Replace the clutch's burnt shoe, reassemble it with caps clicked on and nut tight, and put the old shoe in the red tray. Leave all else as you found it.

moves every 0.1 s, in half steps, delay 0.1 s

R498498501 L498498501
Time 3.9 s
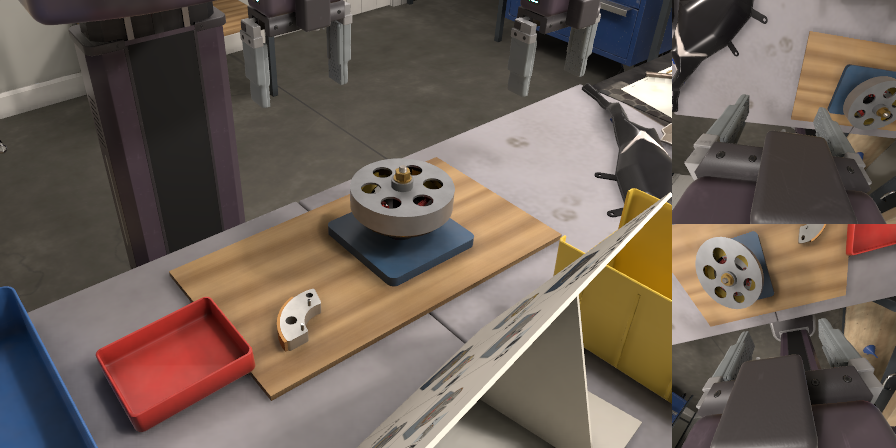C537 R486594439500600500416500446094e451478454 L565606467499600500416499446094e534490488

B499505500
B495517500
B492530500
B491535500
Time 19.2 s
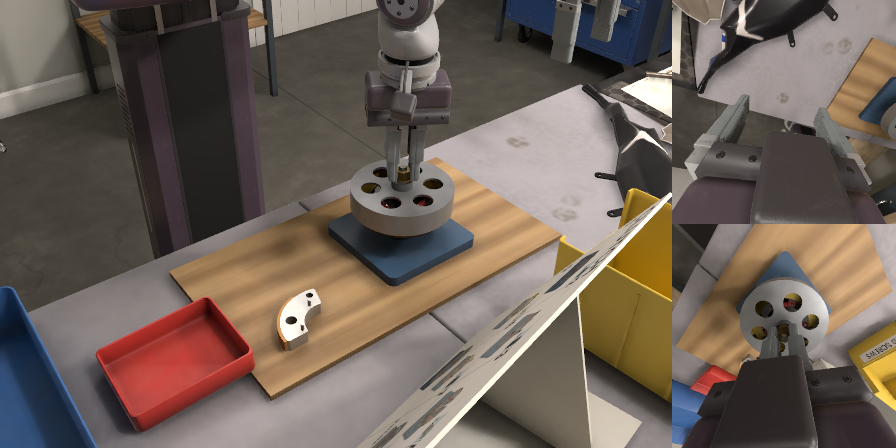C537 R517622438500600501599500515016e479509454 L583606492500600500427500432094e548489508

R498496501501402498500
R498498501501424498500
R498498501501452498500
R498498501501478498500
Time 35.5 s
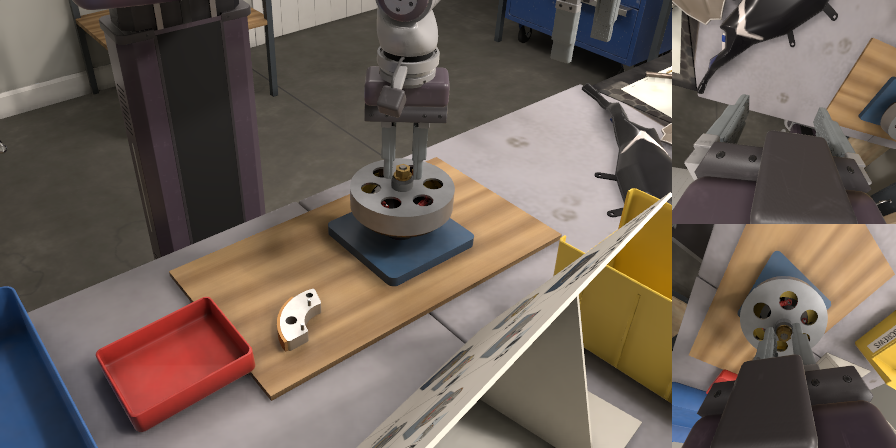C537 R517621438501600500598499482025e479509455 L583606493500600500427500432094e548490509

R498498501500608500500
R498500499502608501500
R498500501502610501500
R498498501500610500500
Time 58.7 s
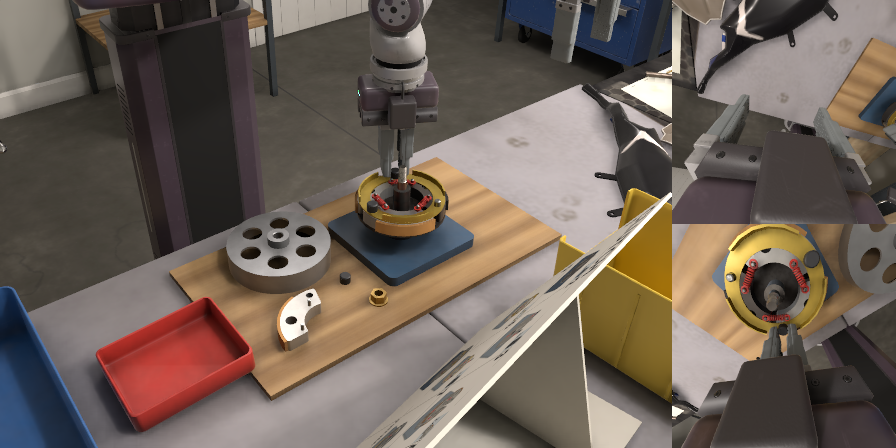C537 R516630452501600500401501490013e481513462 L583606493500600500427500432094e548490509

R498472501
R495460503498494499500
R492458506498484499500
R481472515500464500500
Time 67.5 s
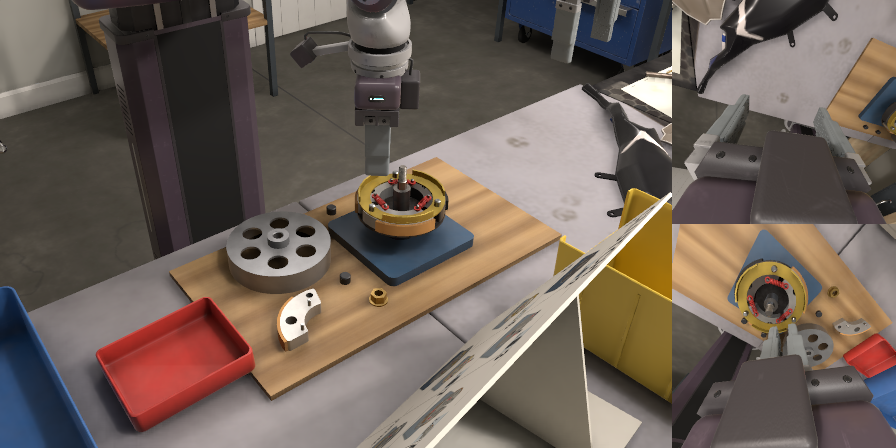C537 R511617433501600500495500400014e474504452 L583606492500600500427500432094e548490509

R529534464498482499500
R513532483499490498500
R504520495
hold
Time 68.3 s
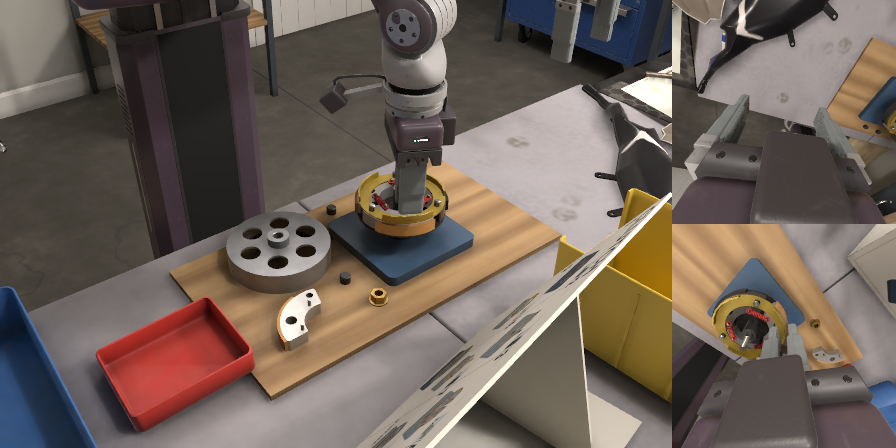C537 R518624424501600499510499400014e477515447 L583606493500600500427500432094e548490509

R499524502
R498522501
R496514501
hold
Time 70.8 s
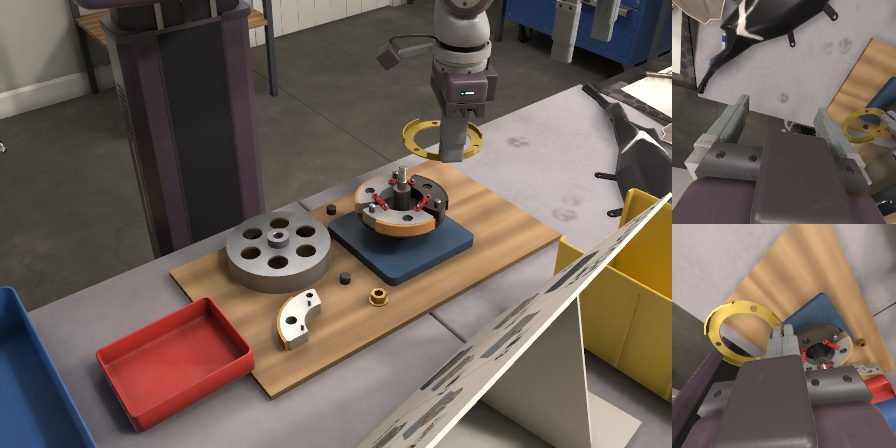C537 R535628454500600499509499400003e487519466 L583606493500600500427500432094e548490509

R505586518
R502568509
R499546502
R498526499
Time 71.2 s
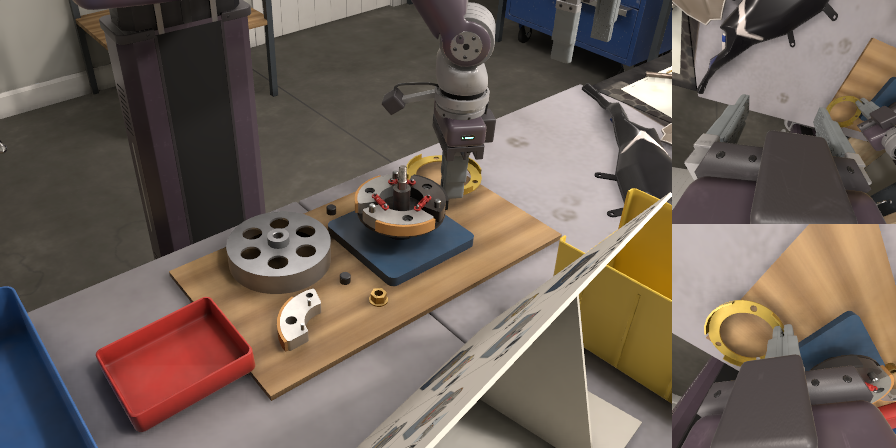C537 R537645458500600500509500400003e489536468 L583606492500600500427500432094e548489509

R498510499
hold
hold
R498502501501500498511
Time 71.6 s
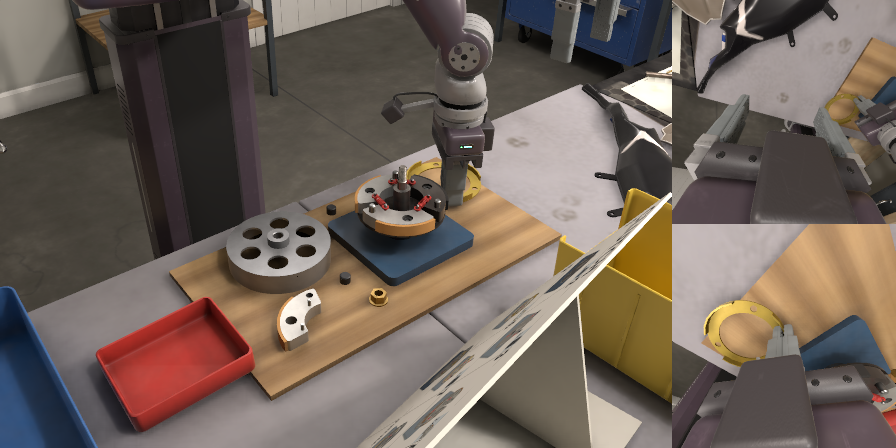C537 R537646458501600500509500400003e489540468 L583606493500600500427500432094e548490509

hold
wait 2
R496498499
R496484499
R496462499
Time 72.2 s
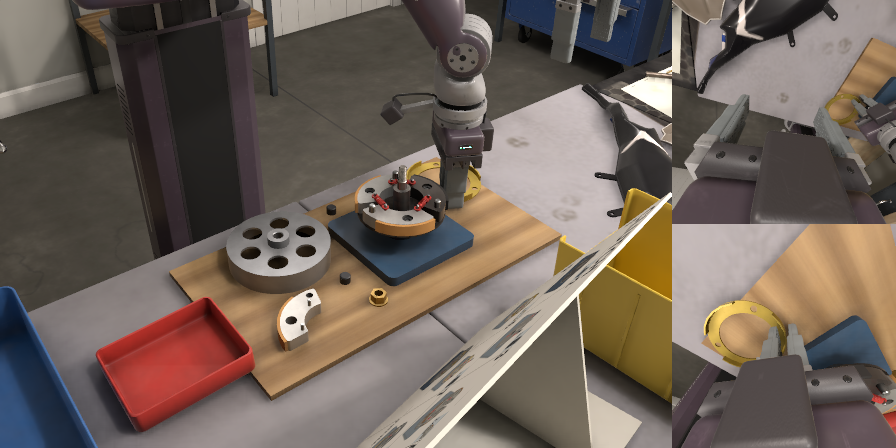C537 R537647458501600500509500400014e489539468 L583606493500600500427500432094e548490509

R489432495500504500500
R479410488500506500500
R465404476500510500500
R450408465499516502500
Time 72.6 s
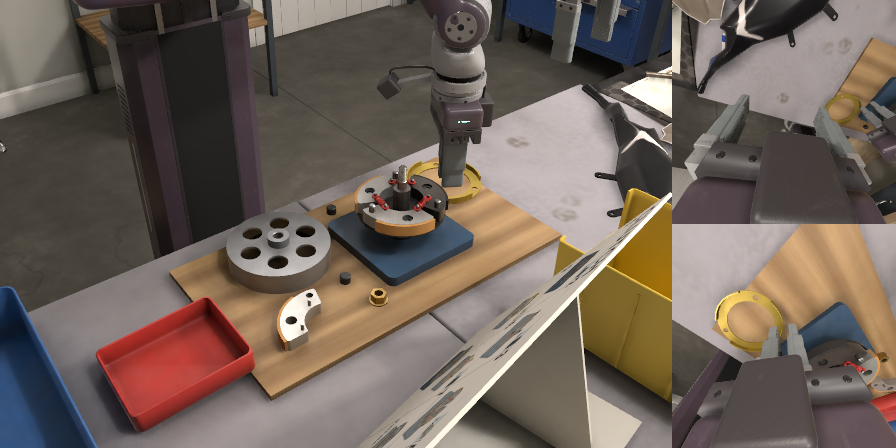C537 R535634456502600500507500400014e488526467 L583606493500600500427500432094e548490509

R441422458499518502500
R439440458499518502500
R451468467501514502500
R469488479501510502500
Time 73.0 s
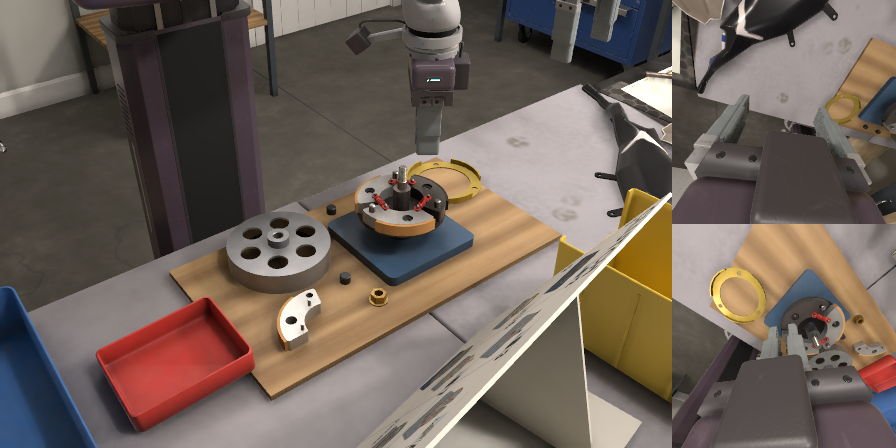C537 R524618448502600499495499400014e480508462 L583606492500600500427500432094e548490509

R482498489
hold
hold
hold
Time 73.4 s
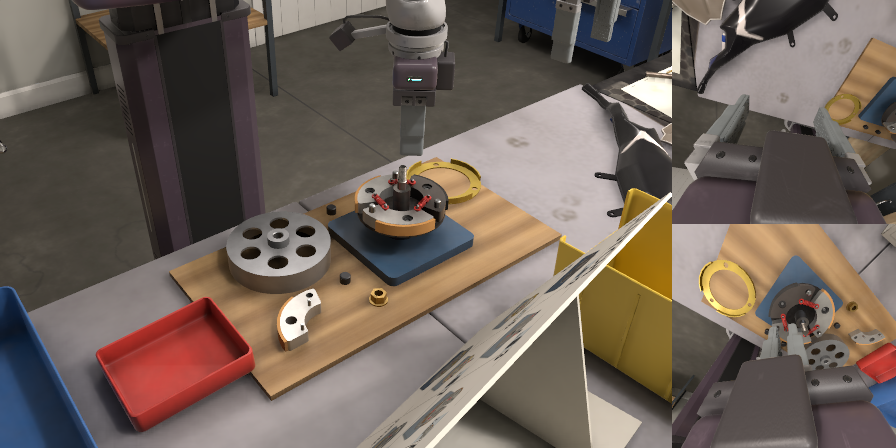C537 R520617445501600500491500400014e479506460 L583606493500600500427500432094e548490509

R498512501500498500500
R497528503
R495544503500498500500
R496550501
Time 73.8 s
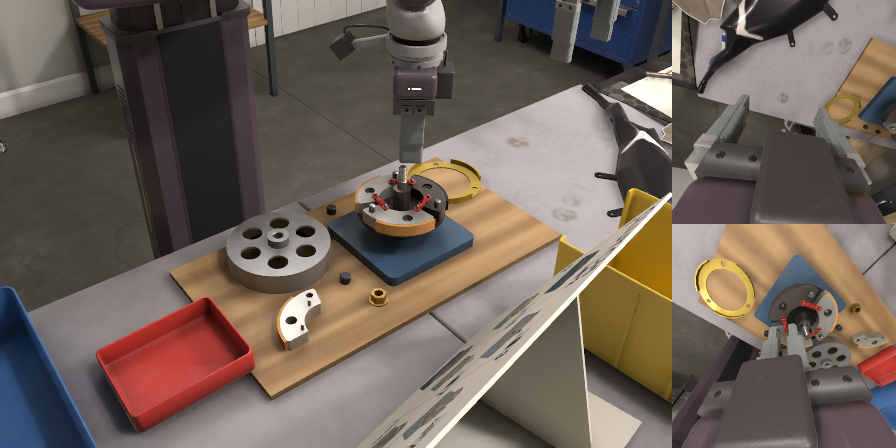C537 R520621446501600500492500400014e479508460 L583606493500600500427500432094e548490509

R498544501
R498532501
R498516501
hold
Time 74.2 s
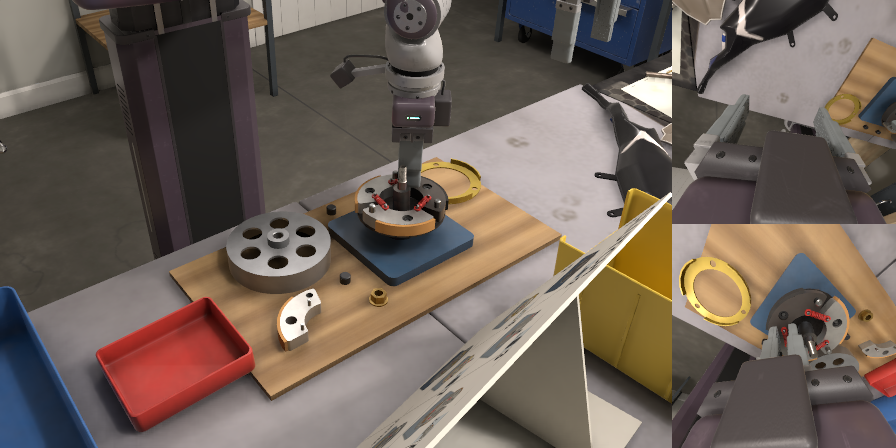C537 R520630446501600500492500400014e482515459 L583606492500600500427500432094e548490509

R498498499
R498498499498500499486
hold
hold
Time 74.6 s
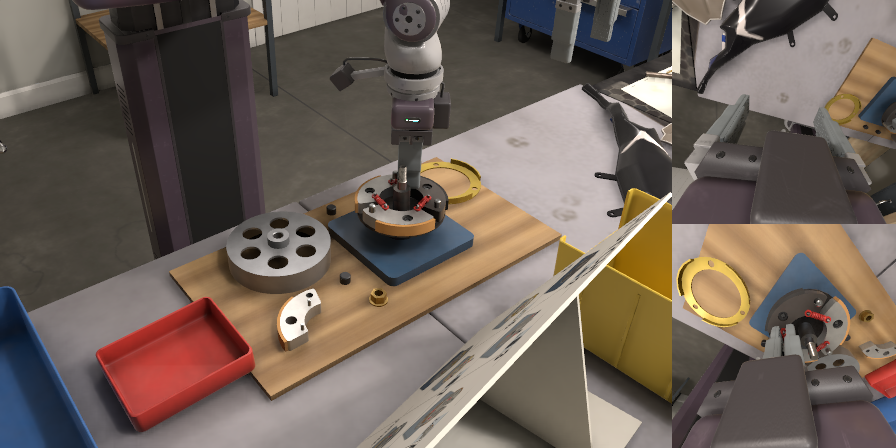C537 R520630445501600499492499400008e482516459 L583606493500600500427500432094e548490509

hold
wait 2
R498488501
R498474501
R499458502
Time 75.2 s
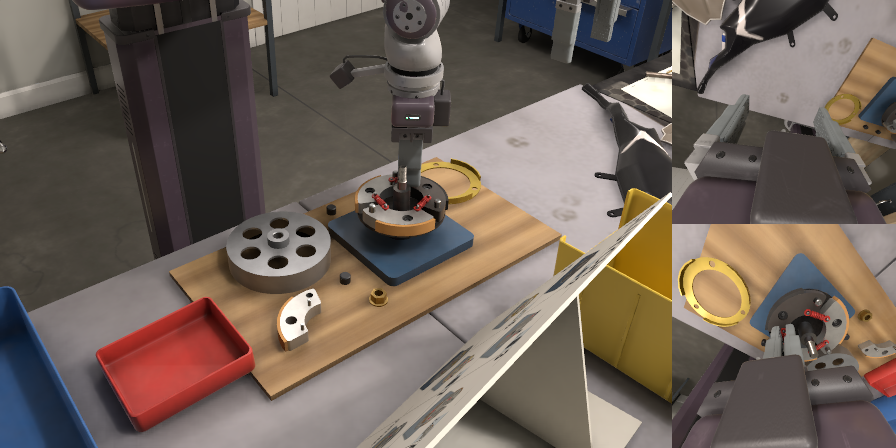C537 R520629446501600499492499400008e482515460 L583606492500600500427500432094e548490509

R506448502500504500500
R520454504502516501500
R536470506502526501500
R552494508500538500500
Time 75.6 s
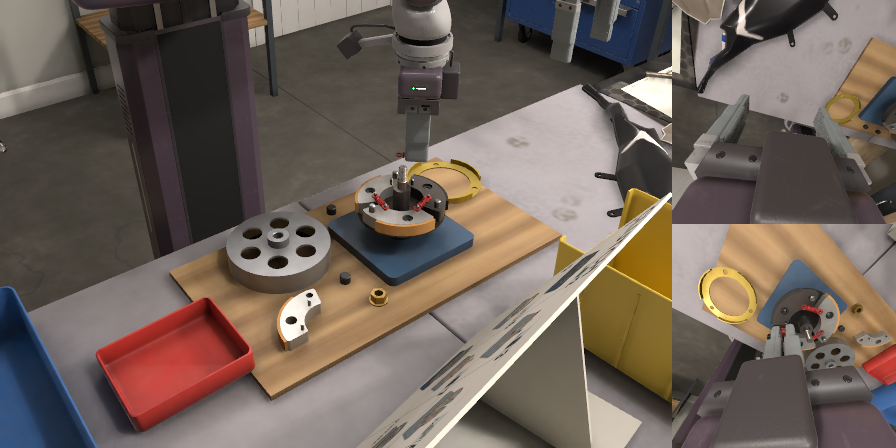C537 R523619446501600499484500401008e480509461 L583606493500600500427500432094e548490509

R564518510500546500500
R564546510501544498500
R558568508501540498500
R542586506499530496500
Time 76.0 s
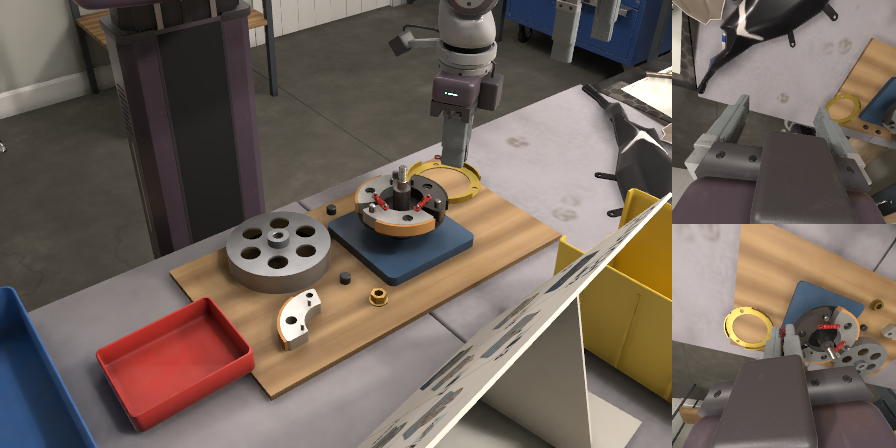C537 R536625448500600500455500411008e486519463 L584606493500600500427500432094e548490509

R526590505499520496500
R512580503499512496500
R504562501
R500540500
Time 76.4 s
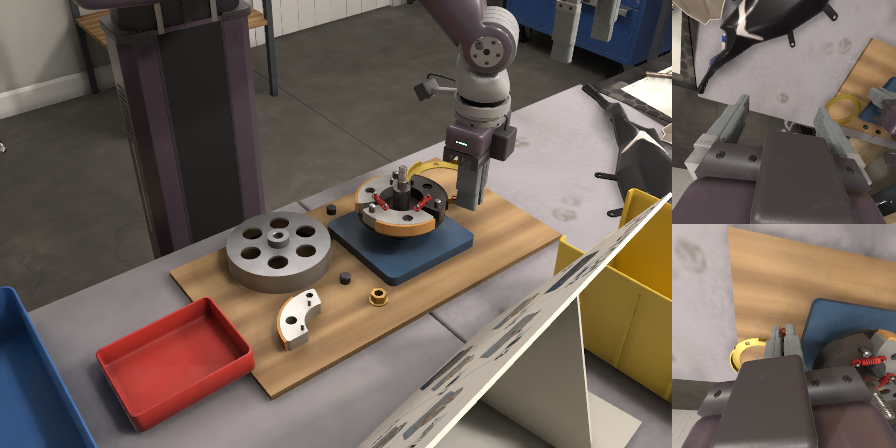C537 R542643449500600500443500418008e489541463 L583606492500600500427500432094e548489509

R498524499
hold
R496506501
hold
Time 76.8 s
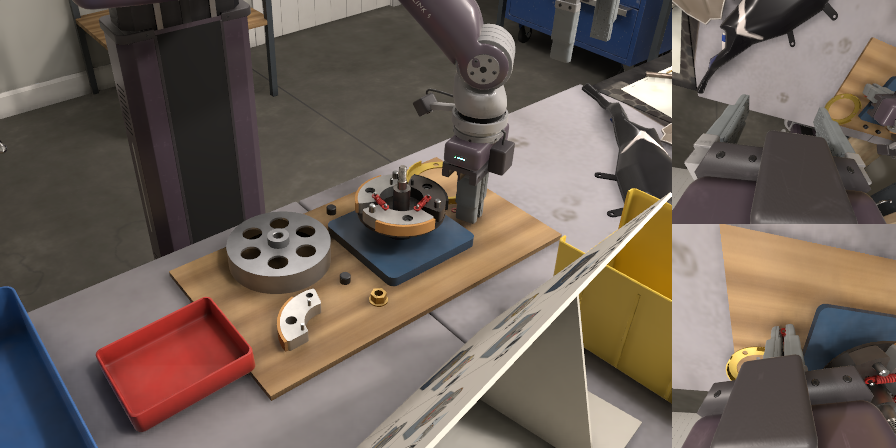C537 R542647449502600499443500418008e489547463 L583606493500600500427500432094e548490509

hold
R496506501500500500510
R496506501500500500507
hold
hold
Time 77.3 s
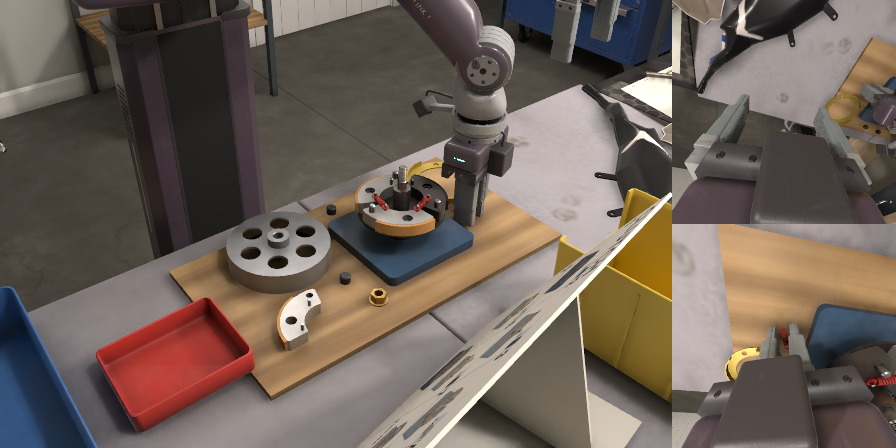C537 R542647449501600499443500418017e489547464 L583606493500600500427500432094e548490508

R498494499
R498478499
R496454499500506500500
R489428495500516500500
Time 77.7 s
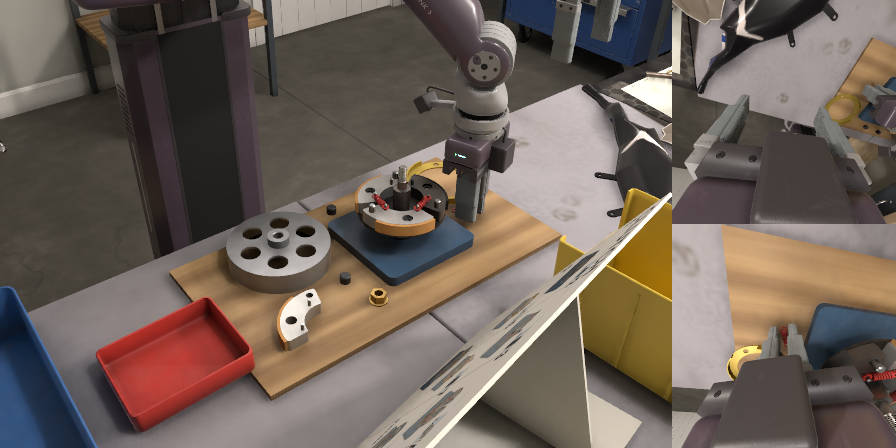C537 R542644449501600499443500418015e489545463 L584606492500600500427500432094e548490509

R481414486500536500500
R469410477500564500500
R459420468502586501500
R455434462502596501500
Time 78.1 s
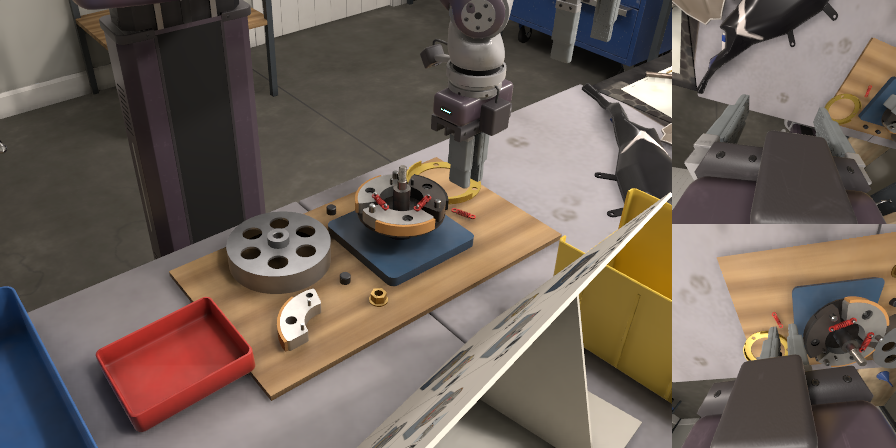C537 R538627445502600499419501442015e487527462 L583606493500600500427500432094e548490509

R453448462502600501500
R452460464501600502500
R454470464501598502500
R457480467500592500500
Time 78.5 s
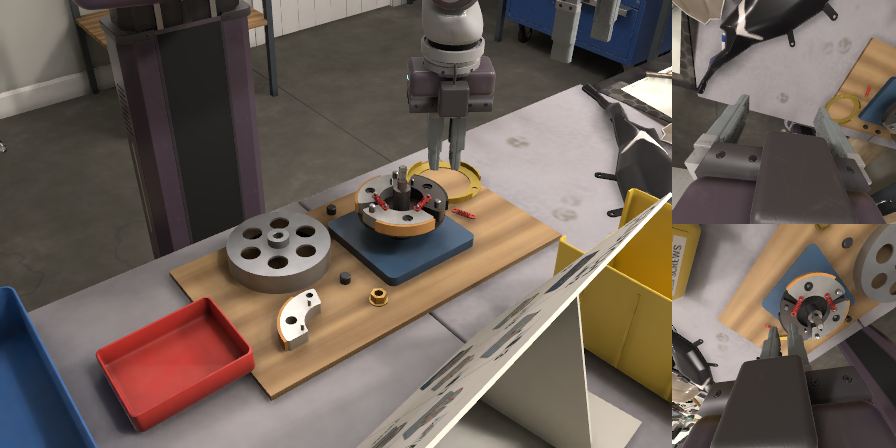C537 R529618437501600499401502510015e482513457 L583606492500600500427500432094e548490509

R464492471500574500500
R474504480500550500500
R486506490500528500500
R492502498
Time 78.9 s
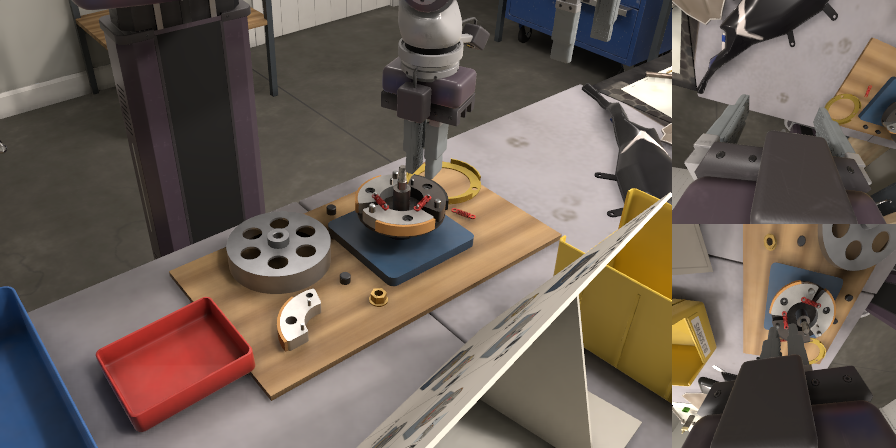C537 R523617432502600499416502555015e478510453 L583606492500600500427500432094e548490509

hold
hold
R498498499500500500500
R498504499
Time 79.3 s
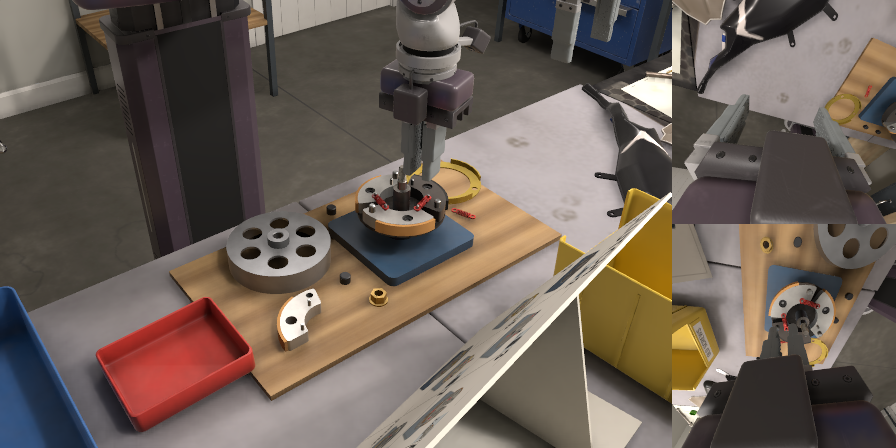C537 R522617432501600499418502557015e478510453 L583606493500600500427500432094e548490509

R496514501500498500500
R496524501
R498530501
R498532501
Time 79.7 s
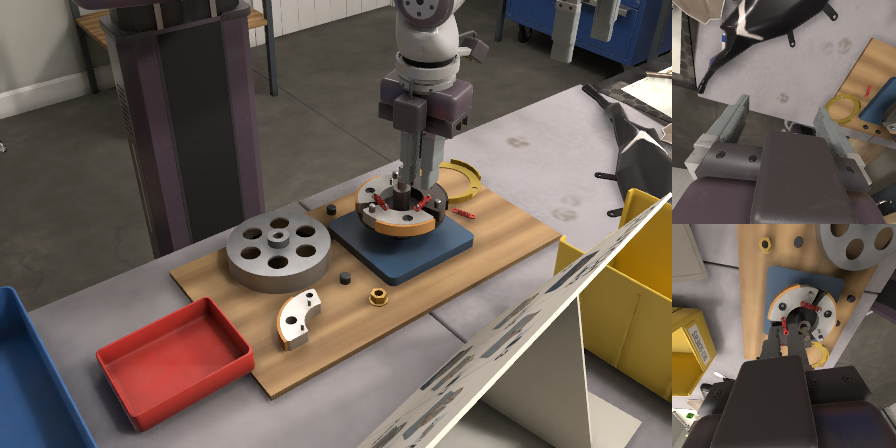C537 R522621431501600499417501556015e479512452 L583606493500600500427500432094e548490509

R498532501
R496532501
R498528499
R498520499
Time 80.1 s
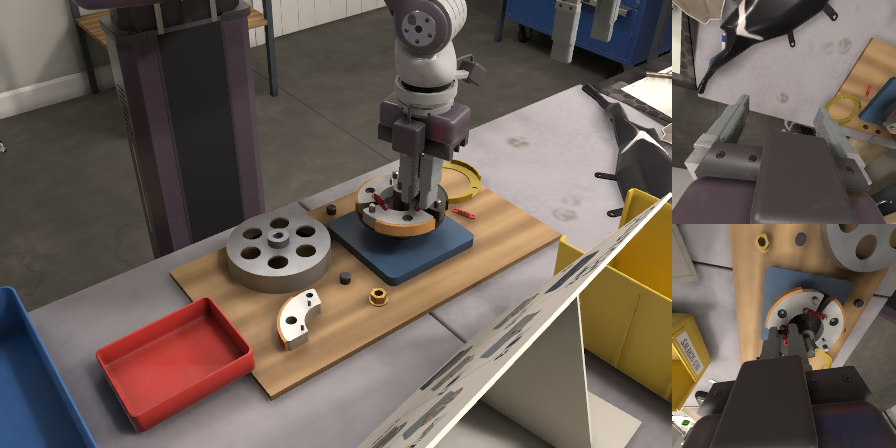C537 R522628432501600499417501556015e480518452 L583606493500600500427500432094e548490509

hold
hold
hold
R498498501500500500486
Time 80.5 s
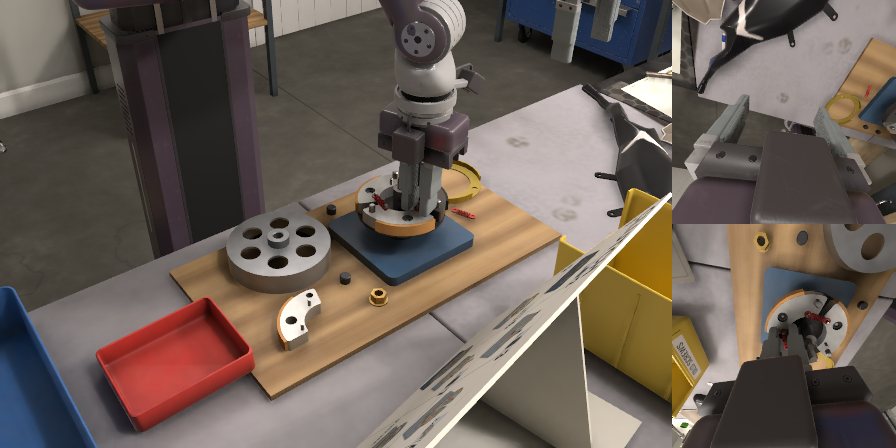C537 R522630431501600499417501556015e481520452 L583606493500600500427500432094e548490509

hold
hold
hold
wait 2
R498486499
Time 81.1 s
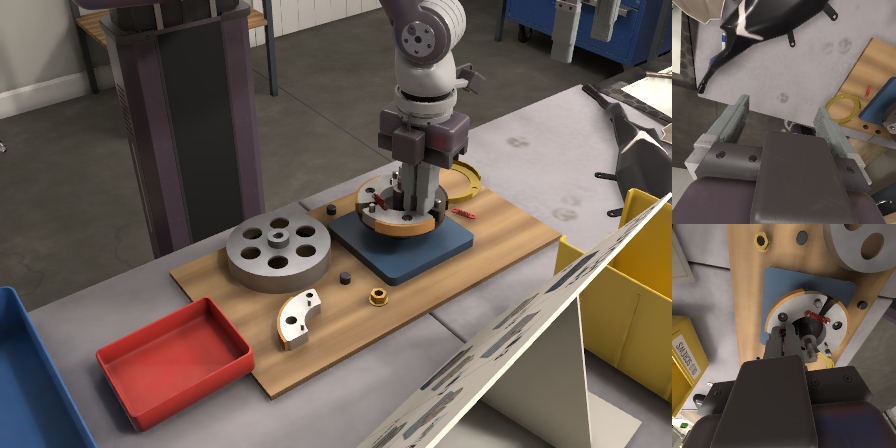C537 R522630432501600499417501556008e481520452 L583606493500600500427500432094e548490509

R498472499
R494462498500498500500
R490462493500492500500
R479472473500474500500
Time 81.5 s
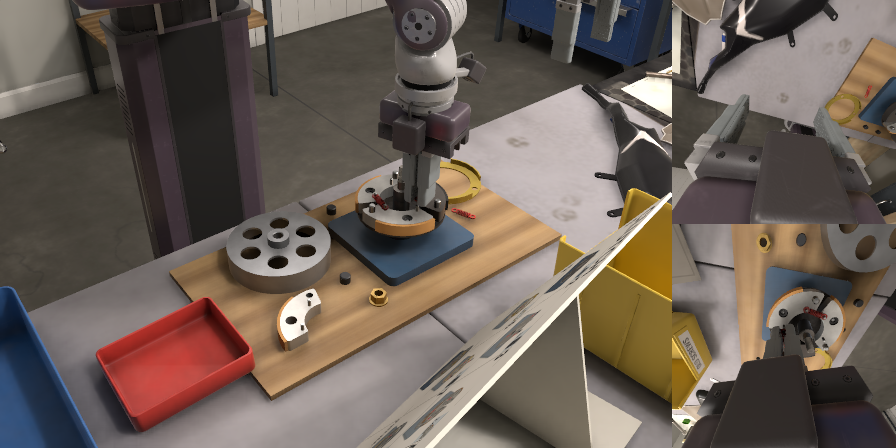C537 R522626431501600499417502556008e480516452 L583606493500600500427500432094e548490509

R466488453499454502500
R452506434499436502500
R443524423499424502500
R440538419500422500500
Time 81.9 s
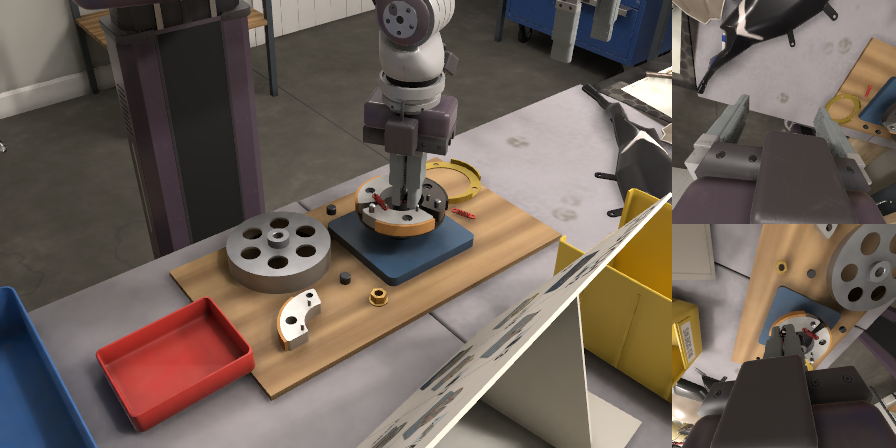C537 R516623422501600499404501528008e476514446 L583606493500600500427500432094e548490509

R443546422498424499500
R451560432498432501500
R458570442498444501500
R471568463498462499500
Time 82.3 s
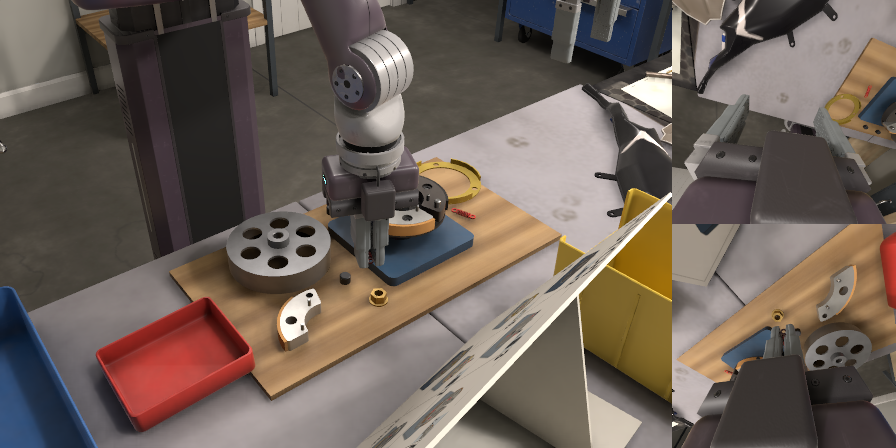C537 R504633406501600500403501474008e470523435 L583606492500600500427500432094e548490509

R485560481498480499500
R493542494
R496526499
R498510501499500498500
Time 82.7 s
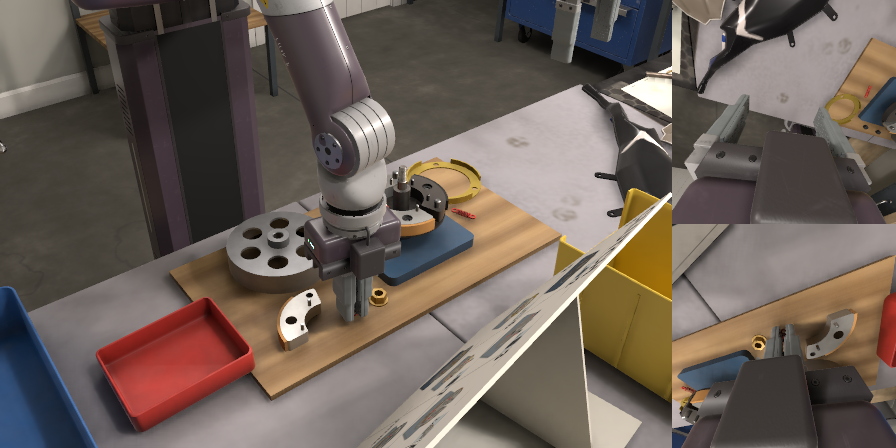C537 R501646400500600500410500457008e469535431 L583606492500600500427500432094e548490509

hold
hold
hold
R498502501500500500510
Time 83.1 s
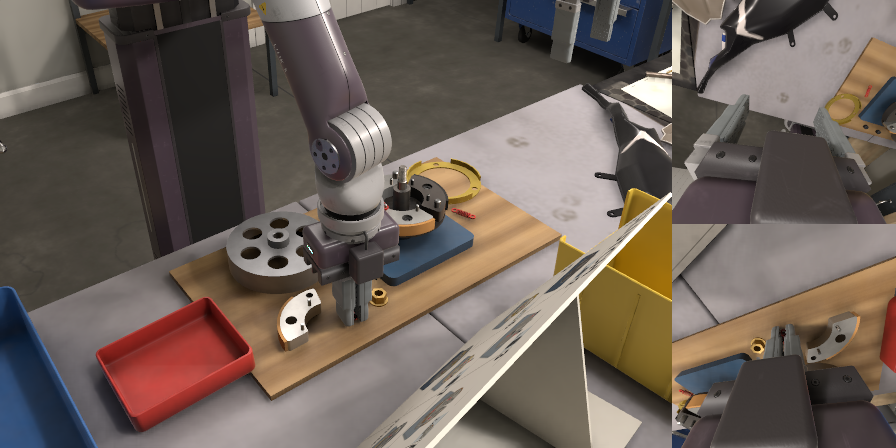C537 R500647400501600499410501456008e468536431 L583606493500600500427500432094e548490509

R498502501500500500507
hold
R499500502
R499490502
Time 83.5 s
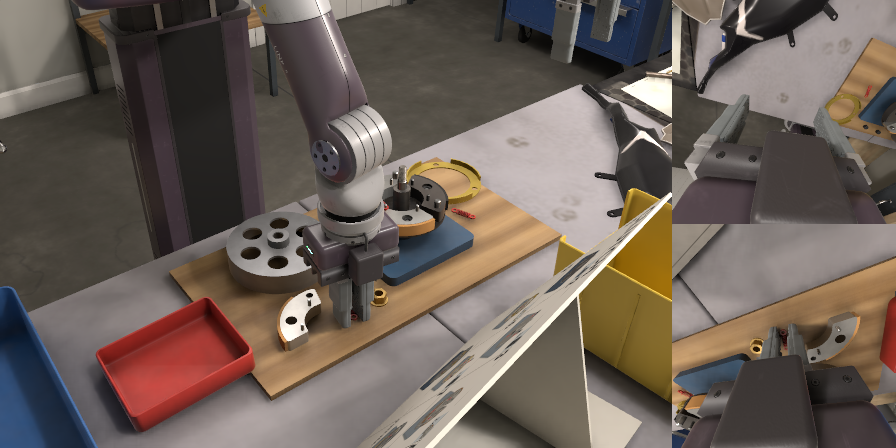C537 R500647400501600499410500456015e468536431 L583606492500600500427500432094e548490509

R499474502
R501452502
R504432509
R513420527500502500526
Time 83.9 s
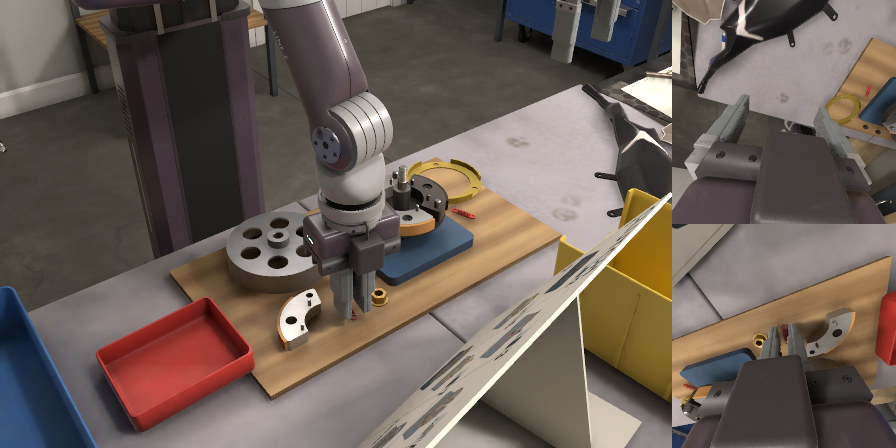C537 R501642400501600499410501456015e468531431 L583606492500600500427500432094e548490509

R530420548500506500500
R542428566502506501500
R549438576502506501500
R553446584502508501500
